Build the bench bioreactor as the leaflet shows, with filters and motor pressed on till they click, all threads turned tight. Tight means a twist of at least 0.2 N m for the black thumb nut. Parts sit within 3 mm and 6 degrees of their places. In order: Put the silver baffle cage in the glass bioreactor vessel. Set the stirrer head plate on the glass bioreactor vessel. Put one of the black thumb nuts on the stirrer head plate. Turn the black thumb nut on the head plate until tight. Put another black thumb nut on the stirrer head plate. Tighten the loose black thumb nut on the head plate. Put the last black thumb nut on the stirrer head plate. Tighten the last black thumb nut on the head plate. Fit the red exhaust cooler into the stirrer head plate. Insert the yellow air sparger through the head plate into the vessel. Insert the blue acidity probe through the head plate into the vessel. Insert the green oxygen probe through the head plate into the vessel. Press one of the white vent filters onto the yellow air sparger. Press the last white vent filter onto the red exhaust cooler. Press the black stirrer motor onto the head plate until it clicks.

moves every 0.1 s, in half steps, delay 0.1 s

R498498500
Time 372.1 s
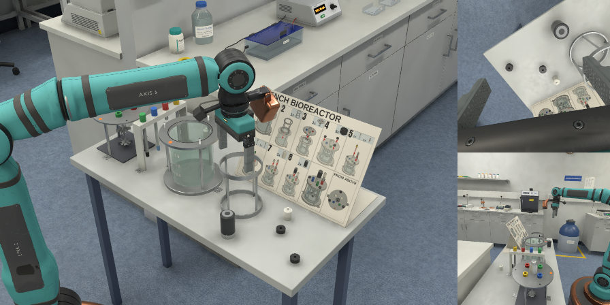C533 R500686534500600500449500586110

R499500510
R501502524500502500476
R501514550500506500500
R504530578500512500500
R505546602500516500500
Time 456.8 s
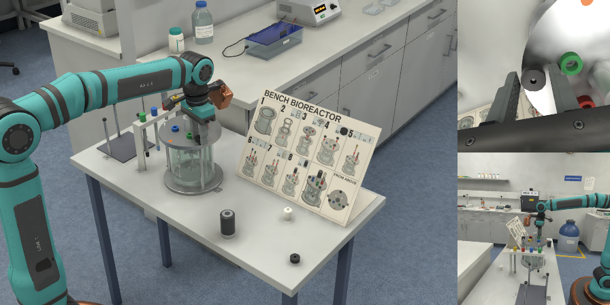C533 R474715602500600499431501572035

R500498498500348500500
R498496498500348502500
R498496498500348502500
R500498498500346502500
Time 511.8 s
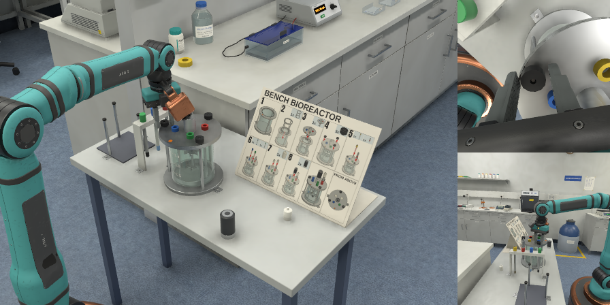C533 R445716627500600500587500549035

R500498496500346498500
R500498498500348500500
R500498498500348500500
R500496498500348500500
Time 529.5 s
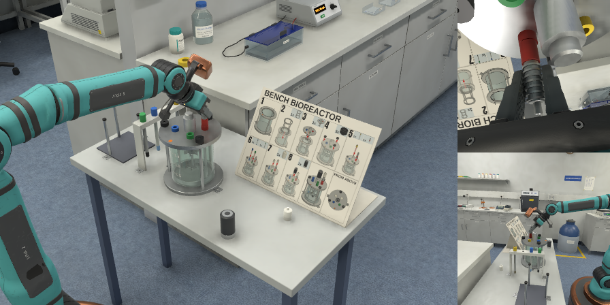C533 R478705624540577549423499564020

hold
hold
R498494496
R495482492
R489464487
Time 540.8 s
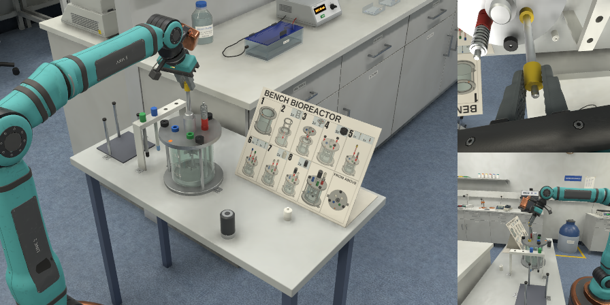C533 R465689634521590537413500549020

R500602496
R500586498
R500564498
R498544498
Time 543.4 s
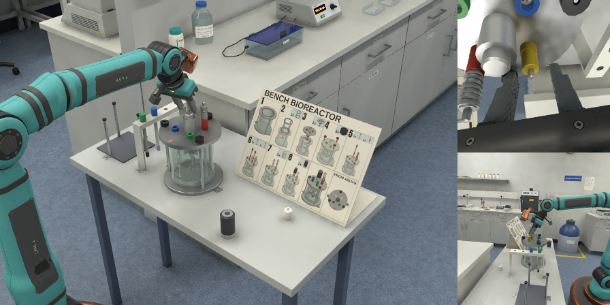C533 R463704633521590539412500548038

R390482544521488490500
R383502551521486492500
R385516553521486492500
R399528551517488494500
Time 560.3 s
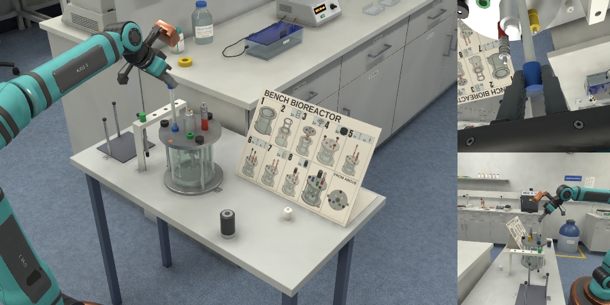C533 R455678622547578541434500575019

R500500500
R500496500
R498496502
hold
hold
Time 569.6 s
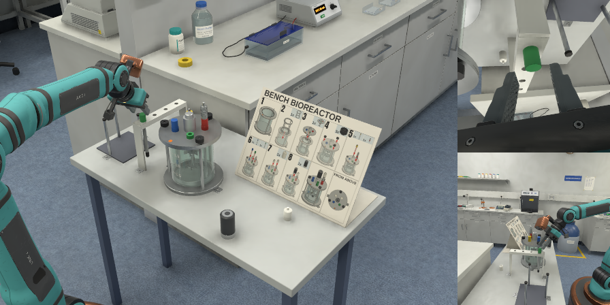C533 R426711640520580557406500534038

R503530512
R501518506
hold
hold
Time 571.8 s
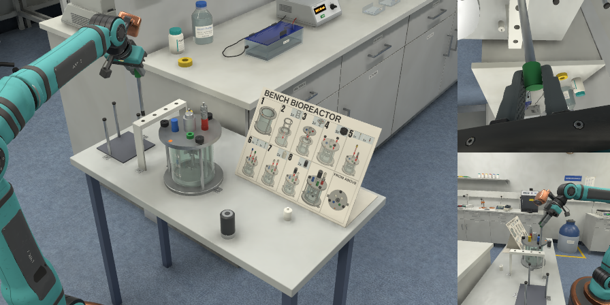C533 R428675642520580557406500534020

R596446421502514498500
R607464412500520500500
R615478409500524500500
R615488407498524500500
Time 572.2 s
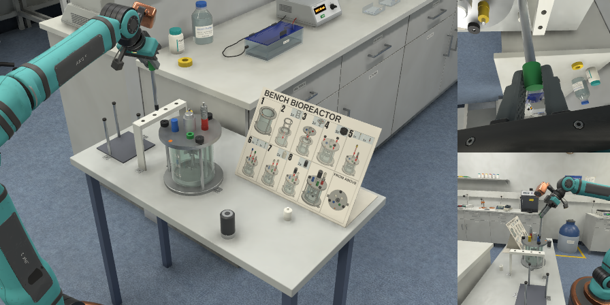C533 R443667630524580556409499541020

R613498409500520498500
R603506414
R585524428
R565538447
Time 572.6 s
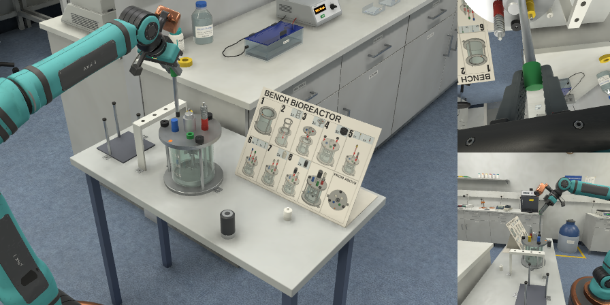C533 R460666617529580553413499549020

R541548467498502500500
R520546482
R507532491
R500516496
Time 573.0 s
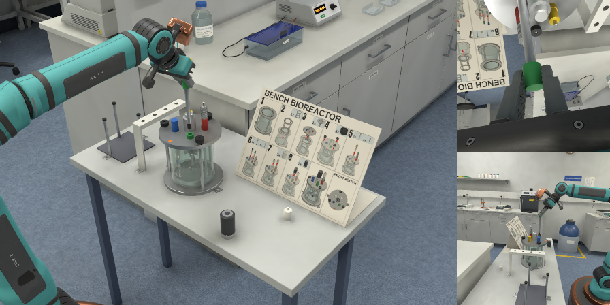C533 R467674612530580552413500550020

hold
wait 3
R498500500
R498502500
R498514500
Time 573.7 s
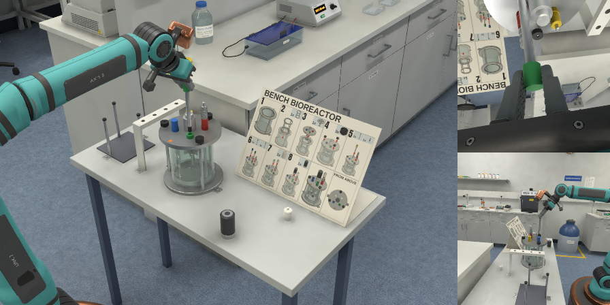C533 R467675612530580552414500550020

R498522498
R498522498
hold
R498506498
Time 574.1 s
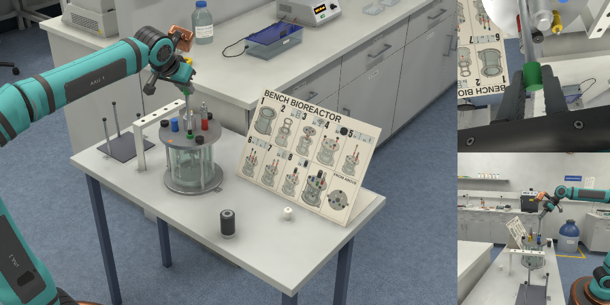C533 R467678612530580552414500550020

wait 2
R500500500
R500496502
hold
R500496502
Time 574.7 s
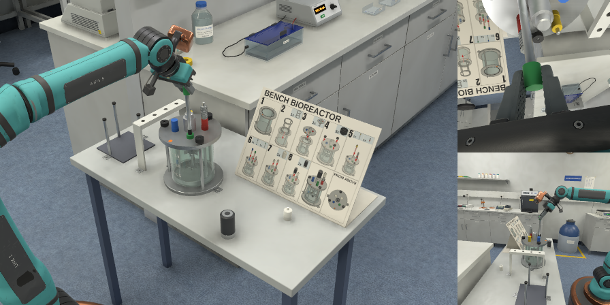C533 R467678612530580552414500550020

hold
R498498498
R498498496
R495498494
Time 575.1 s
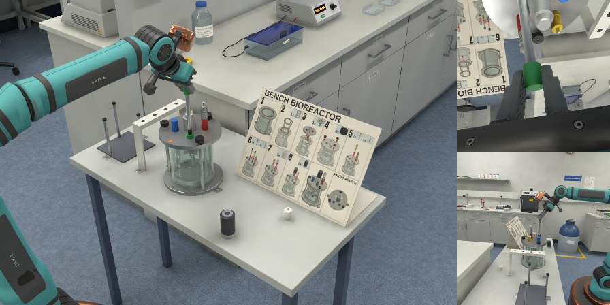C533 R467678612530580552414500550020

R495498494502500500500
hold
hold
R498500496
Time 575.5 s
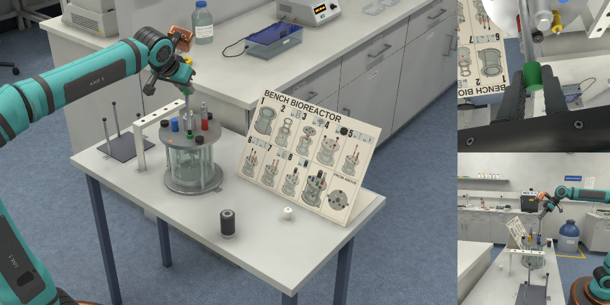C533 R467678612530580553414500550020

R498502498
R498506500
hold
hold
hold
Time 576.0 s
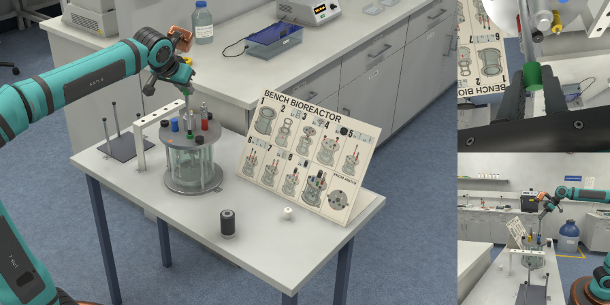C533 R467678611530579553414500550020

R498500502
R498496502
R496496502
hold
hold
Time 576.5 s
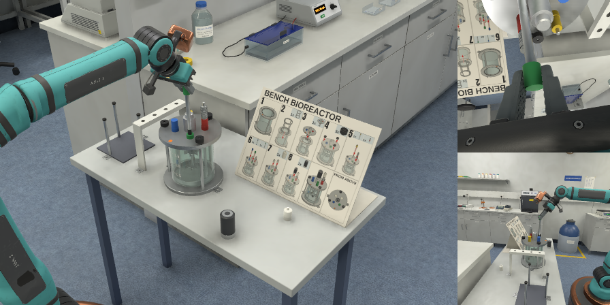C533 R467678612530580552414500550020

R498498498
R500498498
hold
R502498498
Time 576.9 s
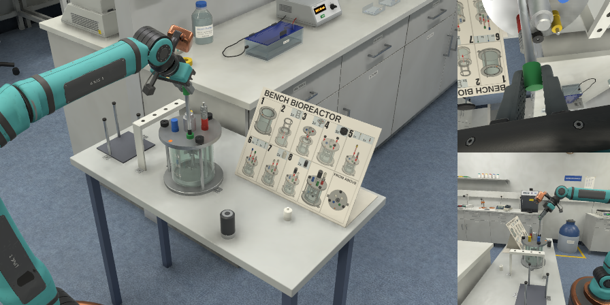C533 R467678612530580552414500550020

hold
R502498496
R502500496
R500502498
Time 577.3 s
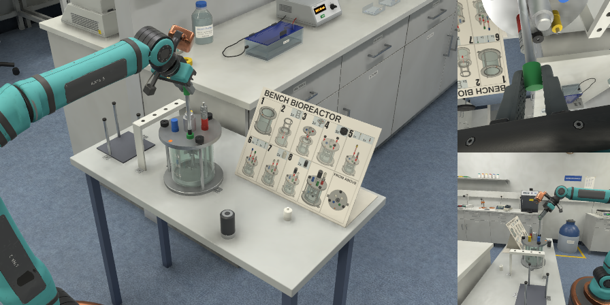C533 R467678612530580552413499550020

R496504500
hold
hold
hold
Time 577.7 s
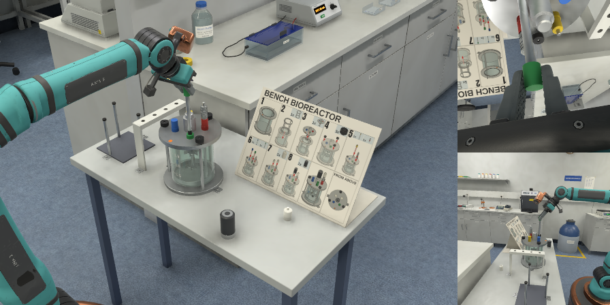C533 R467679612530580552414500550020

hold
R498498498
hold
R496498498
hold
R496498500
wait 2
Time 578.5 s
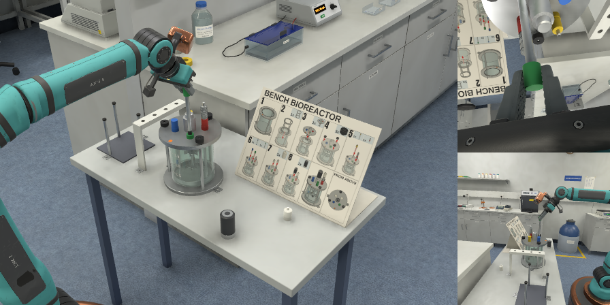C533 R467679612530580552414500550020

R498514498
R498534498
R498566498
R498592498
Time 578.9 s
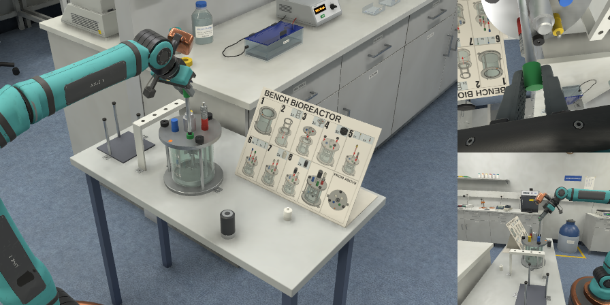C533 R467681612530580552414500550020

R500630502
R502634504
R496610498
R496594496
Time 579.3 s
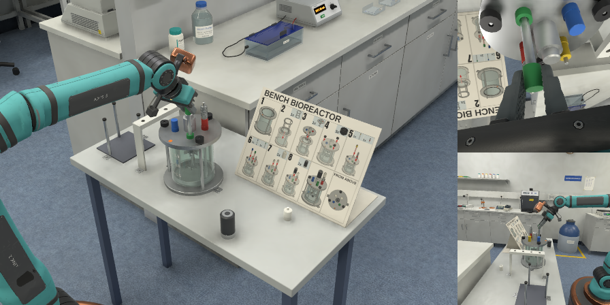C533 R467697612530580552413499550020

R496572496
R498550498
R498528498
hold
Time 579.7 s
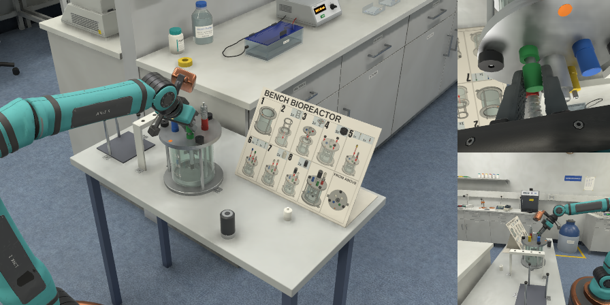C533 R467710612530580552414500550020

hold
hold
R498500498500500500511
hold
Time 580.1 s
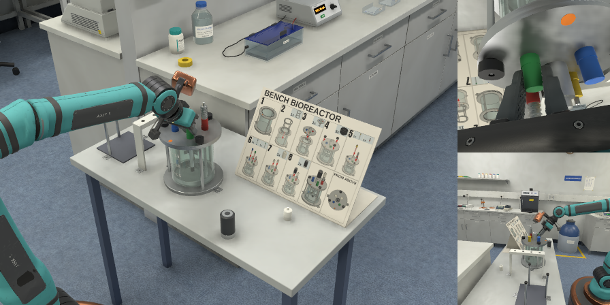C533 R467712612530580553414500550020

hold
hold
R498494498
R495482494
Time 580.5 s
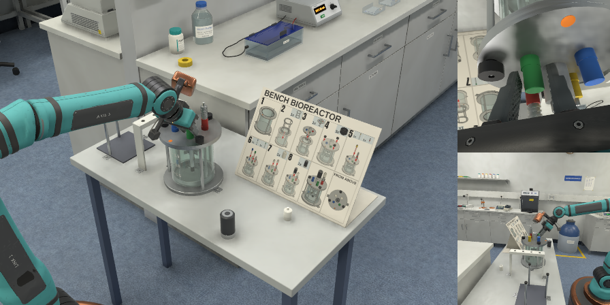C533 R467712612530580552414500550031

R493464489
R490440481
R490420479500500500515
R493400495
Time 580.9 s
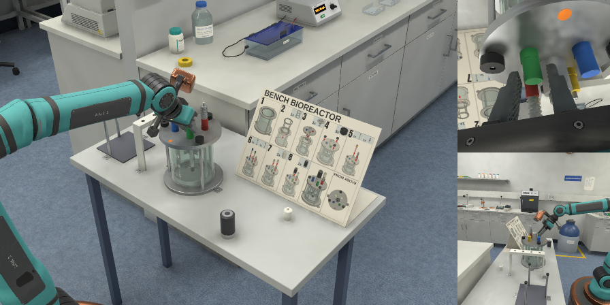C533 R466708611530580552414500550031

R498390518
R508402559
R514424593498498500500
R521454620498488500500
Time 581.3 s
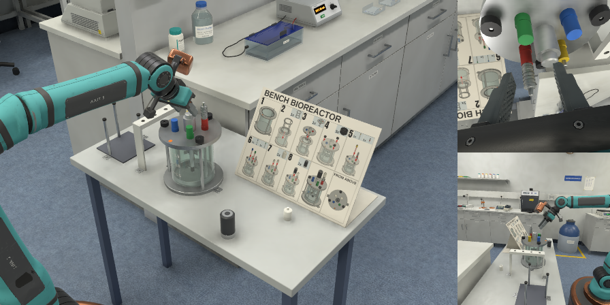C533 R466693612530580552414500550046

R521478635496476502500
R521498639492460503500
R519510641490446505500
R519524639488436503500
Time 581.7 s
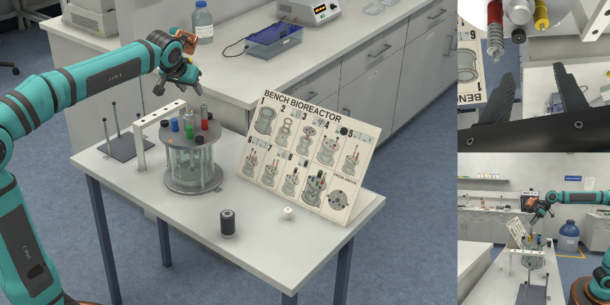C533 R469687632524581553409500541046

R517536635488430503500
R514550627486426502500
R513564619486426502500
R512580607486426500500
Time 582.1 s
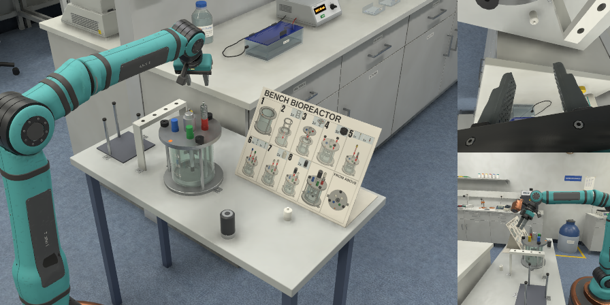C533 R472693653504586551400500507046

R511594597488432499500
R509608584490440497500
R508618570492450497500
R506626558494466499500
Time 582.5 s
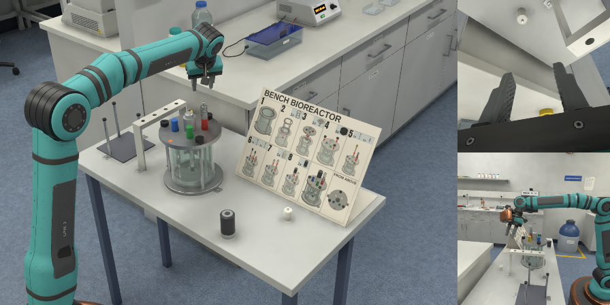C533 R474707670486589543405500469046

R505630546
R504634536
R503632526
R502620516
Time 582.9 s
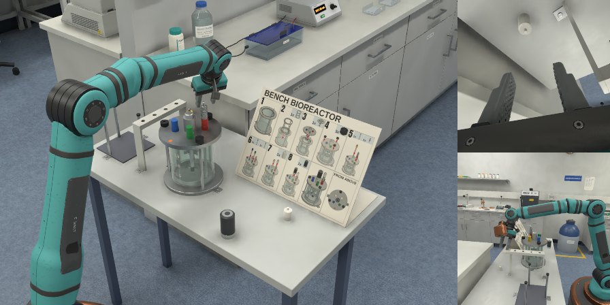C533 R475727679481591537411500455046

R501602508
R498576504
R498550502
R498528502
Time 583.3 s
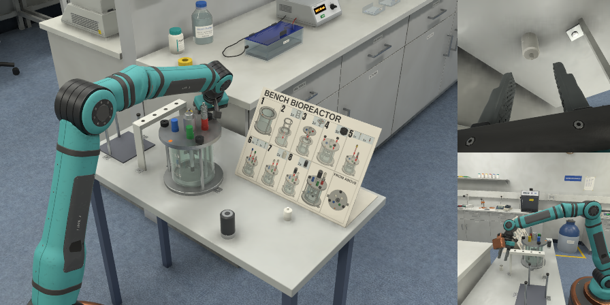C533 R475745681481591538411500455046

hold
hold
hold
hold
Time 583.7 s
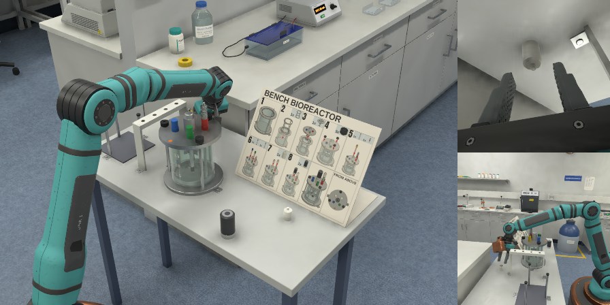C533 R475749682481591538411500455046

hold
hold
R500496496
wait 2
R498512502
R497530506
R495550511
R493558513
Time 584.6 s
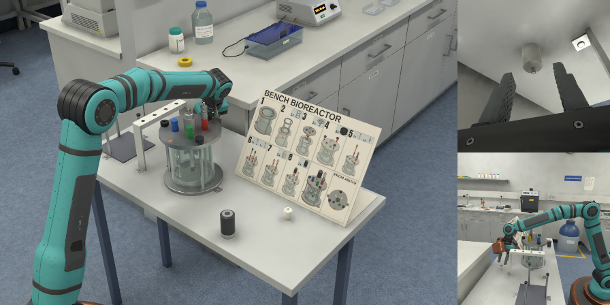C533 R474752682481591538411500455046

R493550511
R495538509
hold
hold
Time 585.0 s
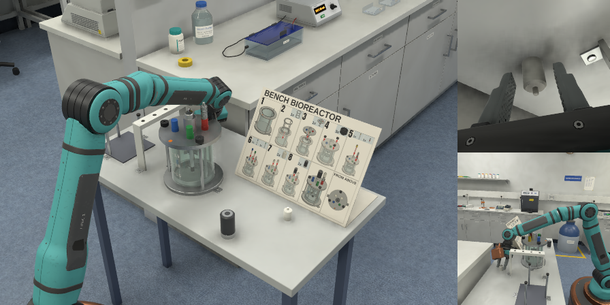C533 R474760684481591538411500455046

R498500498
R498498498500500500460
R498498498500500500460
R500496498500500500460
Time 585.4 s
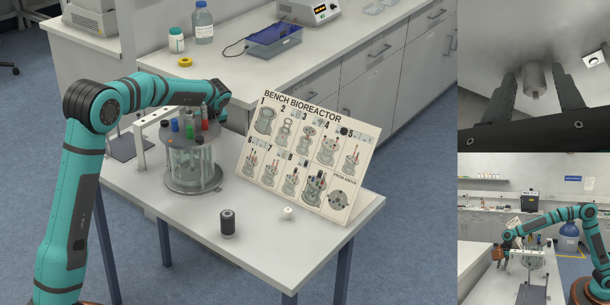C533 R474761684481591538411500455031

R500496498502500500476
hold
hold
hold
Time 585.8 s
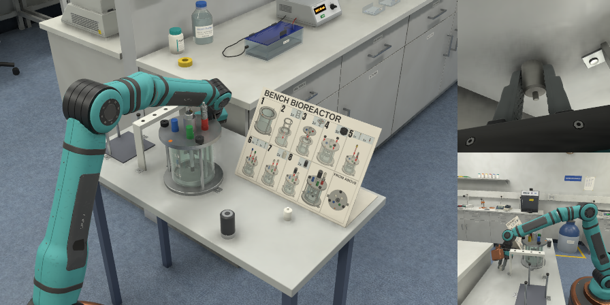C533 R474761685481591538411500455024

R500478498
R500456498
R500420498
R498392496
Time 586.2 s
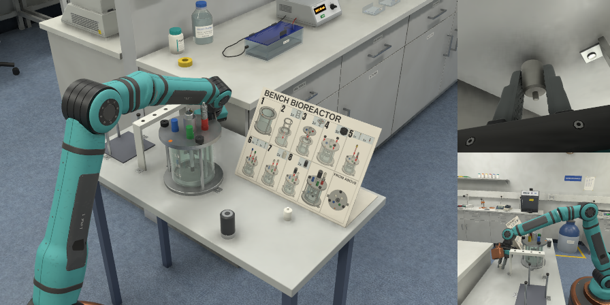C533 R474757685481590538411500455024

R498368496500504500500
R497354490500508500500
R496348478500524500500
R496350464500540500500
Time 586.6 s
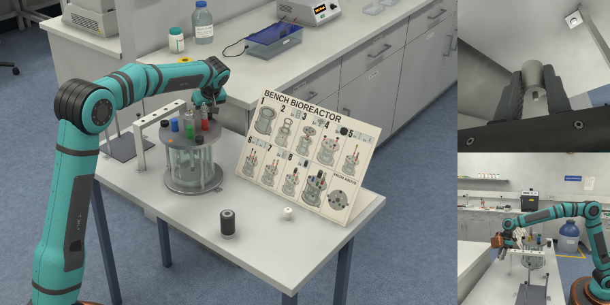C533 R473738684482591538409500458024

R492356443500558500500
R488366425500570500500
R485384403500578500500
R482398387500582498500
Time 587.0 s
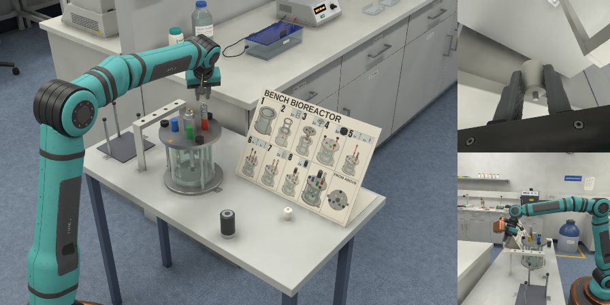C533 R472716676494591542401499487024

R480416373500582498500
R477428364500580498500
R475438360500574500500
R475446360500566500500
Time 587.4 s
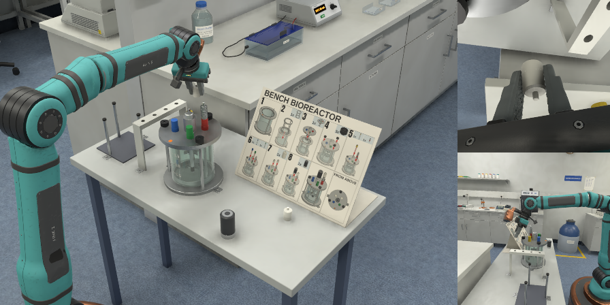C533 R469703656513591540405500530024

R476460372500550500500
R478476392500534498500
R486500427
R491518459
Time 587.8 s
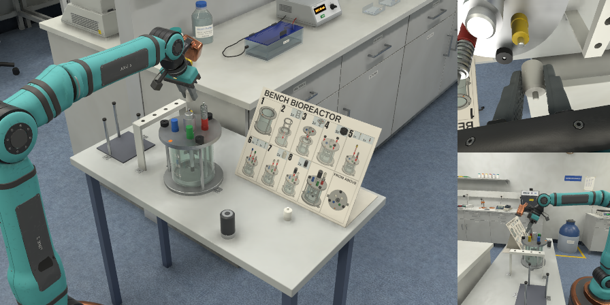C533 R466697637523590536416500555024

R496522484
R497514494
hold
hold
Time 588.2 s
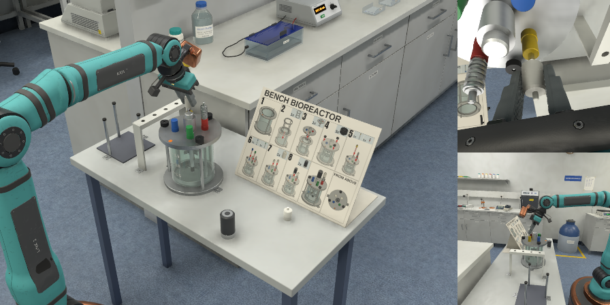C533 R465700634524590535417500556024

hold
R498500498
R498502498
R498510498
R500516498
R500516498
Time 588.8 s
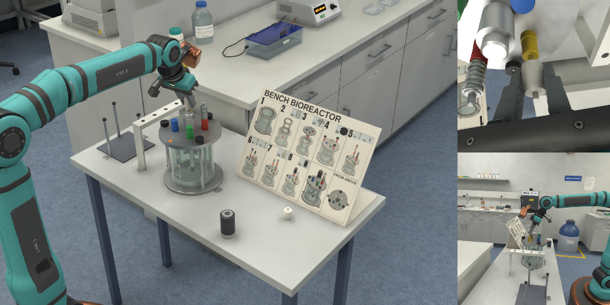C533 R465701634524590535417500556024

hold
hold
hold
hold
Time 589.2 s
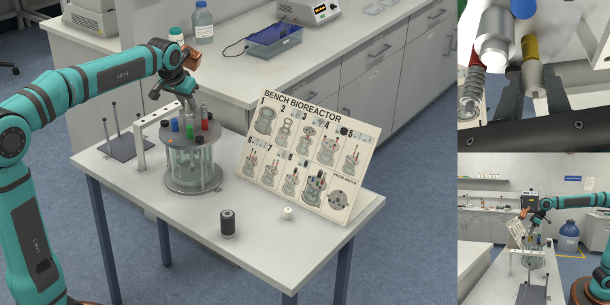C533 R465703634524590535417500556024

R498504498
R498510498
R500518500
R502522500
R502522502
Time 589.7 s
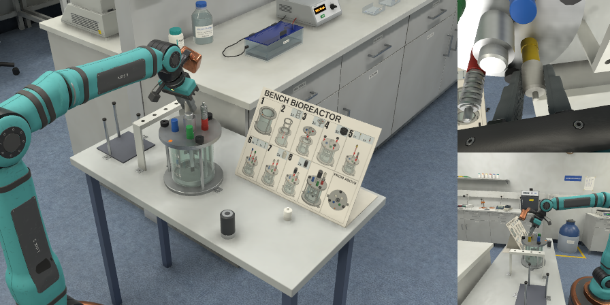C533 R465705634524590535417500556024

R502528502
R502530502
R502526502
R502516502
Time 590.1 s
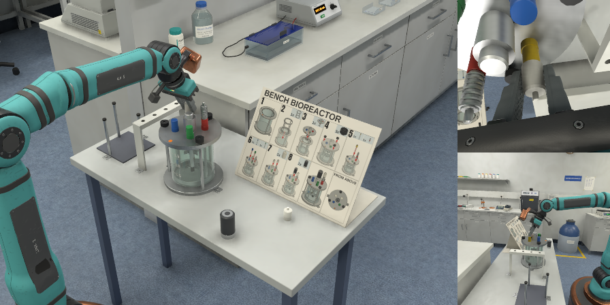C533 R465705634525590536417500556024

R500506500
R500502498
R500498498
hold
